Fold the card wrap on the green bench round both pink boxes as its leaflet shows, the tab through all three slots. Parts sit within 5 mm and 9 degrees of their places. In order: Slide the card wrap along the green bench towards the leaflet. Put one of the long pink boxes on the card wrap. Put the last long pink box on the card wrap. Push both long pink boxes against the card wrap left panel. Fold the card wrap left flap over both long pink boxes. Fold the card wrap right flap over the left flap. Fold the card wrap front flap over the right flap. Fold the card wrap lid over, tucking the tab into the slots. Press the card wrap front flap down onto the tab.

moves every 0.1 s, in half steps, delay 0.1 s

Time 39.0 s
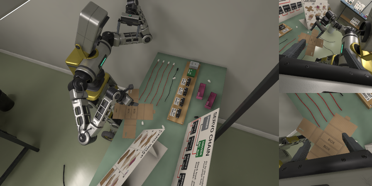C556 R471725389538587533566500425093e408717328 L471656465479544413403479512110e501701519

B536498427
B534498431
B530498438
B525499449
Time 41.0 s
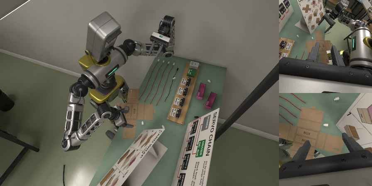C556 R468725357546587518537500407093e388718321 L508668428454552428412481543034e537708486

L587566498513498487500e479488580
L587568498513498487500e480478569
L587566498510500487500e485476549
L589566497510500487500e492478532
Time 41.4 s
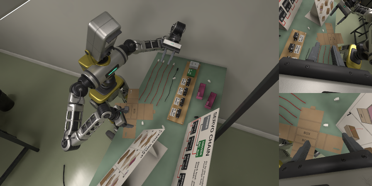C556 R468725357547587518537500407093e388717321 L527682428459562433410485541034e532706503

L590566498512498486500e499490508
L590566498512498486500e504498492
L587566498511500489500e507494489
L589566497511500489500e509496483
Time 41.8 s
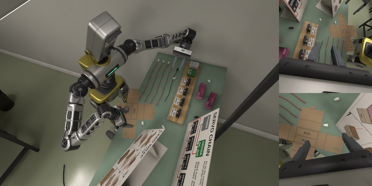C556 R468725357547587518537500407093e388717321 L546697427465571439409490540034e531704506

L589564497511498489500e514498472
L588564495513498487500e515502463
L588564495512500486500e515504458
L588564495510500487500
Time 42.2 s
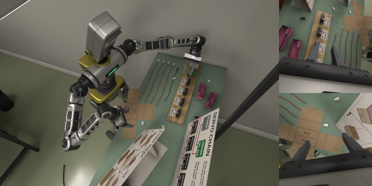C556 R468725357546587518537500407093e388717321 L565711427471579445408494539034e534703501

L588566495510500487500
L585566495510498487500
L569568492510498490500
L553572489508500491500
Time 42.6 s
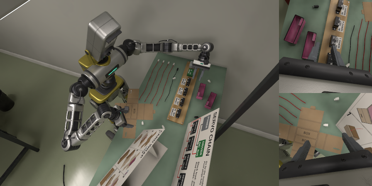C556 R468725357546587518537500407093e388717321 L583725427478585451408498539034e537703491

L529568488
L509556488
L498532491
L499510496
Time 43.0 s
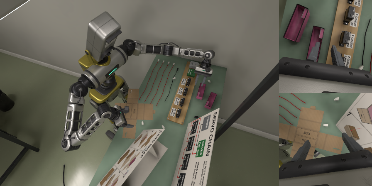C556 R468725357546587518537500407093e388717321 L588739425480586454408499539034e537705485

hold
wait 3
L499498498
hold
hold
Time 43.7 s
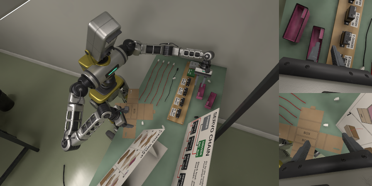C556 R468725357546587518537500407093e388717321 L588739425480586454408500539034e537706485

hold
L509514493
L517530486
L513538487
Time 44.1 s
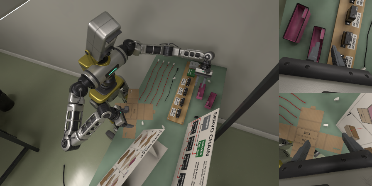C556 R468725357546587518537500407093e388717321 L589741424480586454408500539034e537706484

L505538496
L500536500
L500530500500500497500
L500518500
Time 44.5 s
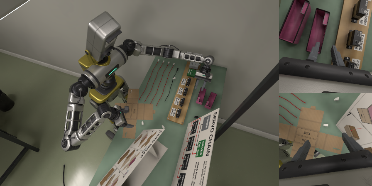C556 R468725357546587518537500407093e388717321 L590748423480586454408500539034e537708481

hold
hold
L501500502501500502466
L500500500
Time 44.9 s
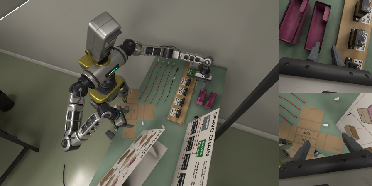C556 R468725357546587518537500407093e388717321 L590750423481587454408501539034e537709481

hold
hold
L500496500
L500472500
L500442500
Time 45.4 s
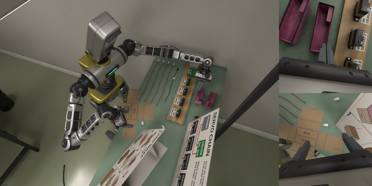C556 R468725357546587518537500407093e388717321 L590750423481587454408500539001e537708481

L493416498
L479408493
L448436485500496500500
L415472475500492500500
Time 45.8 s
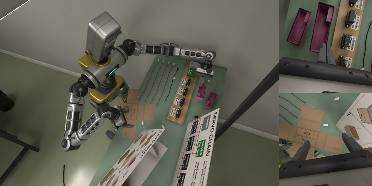C556 R468725357546587518537500407093e388717321 L588734422481587454408500539001e538703483

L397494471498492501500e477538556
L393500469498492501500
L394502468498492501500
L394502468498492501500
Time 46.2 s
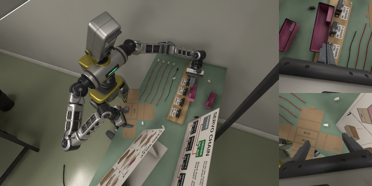C556 R468725357546587518537500407093e388718321 L569730416484587453406501533001e534709494

L393502469500492503500
L393502469500492503500
L393504467498494501500
L394506468498494501500
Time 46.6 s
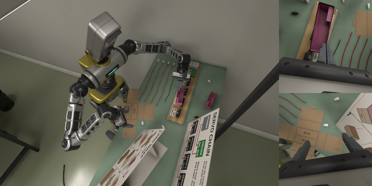C556 R468725357546587518537500407093e388718321 L546731410487587452404500527001e532712498

L394508468500492503500
L395508470498492501500
L394510468500492500500
L395512470500492500500
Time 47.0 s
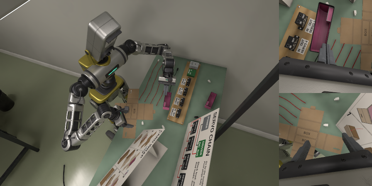C556 R468725357546587518537500407093e388718321 L524732403490587451402501522001e531716495

L397512469498492501500e494538434
L398514470498492501500
L397516471501492502500
L395516470501492502500
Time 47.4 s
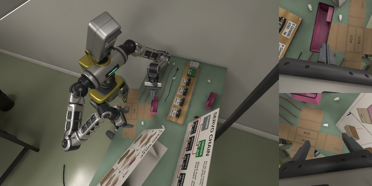C556 R468725357546587518537500407093e388718321 L502735397493587450401501516001e530723482

L395514470500492500500
L398514470498494501500e469518402
L402518472498494501500e482492408
L412524475500494500500e492472415
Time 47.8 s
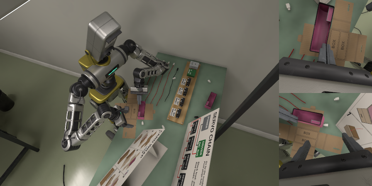C556 R468725357546587518537500407093e388717321 L479738390495587450401500510001e525729461

L445536485500496500500e499476453
L477542493e501496494
L496530501e499506511
Le499502506
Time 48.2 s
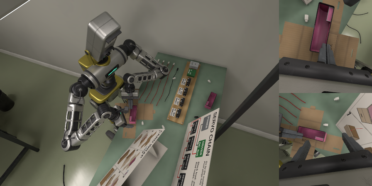C556 R468725357546587518537500407093e388718321 L467745386497587450400501507001e524726450

hold
hold
L502502519506498501500
L504504540513498500500
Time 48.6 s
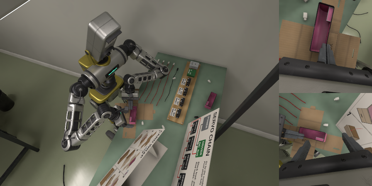C556 R468725357546587518537500407093e388718321 L467747387497587450400500507001e524726451

L504504550514500499500
L504506550513500500500e512486516
L501510534510500500500e516480511
L501512514e512484506
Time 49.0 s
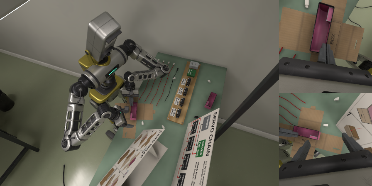C556 R468725357546587518537500407093e388718321 L467748396497591458400500506001e526725454

Le507492502
hold
hold
L500502500503500500527
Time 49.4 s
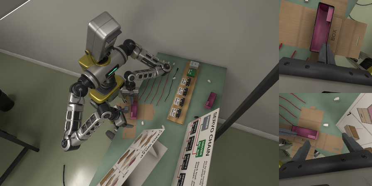C556 R468725357546587518537500407093e388717321 L467749398497591459400500506001e528723454

hold
hold
L500500500500500500500
L499486493
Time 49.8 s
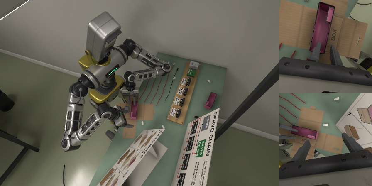C556 R468725357546587518537500407093e388717321 L467749398497592460400500506028e528723454

L498462481
L514446476500502500500e518446471
L542444482500506500500e536432507
L573456496500508500506
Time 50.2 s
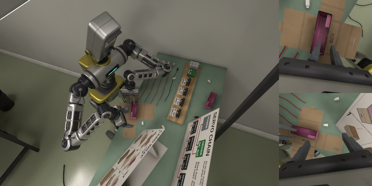C556 R467725357546587518537500407093e388717321 L468743395497592460400500507028e529718450

L594472513500510500500
L604484523500512500500
L608490525500512500500
L607490523500512500500
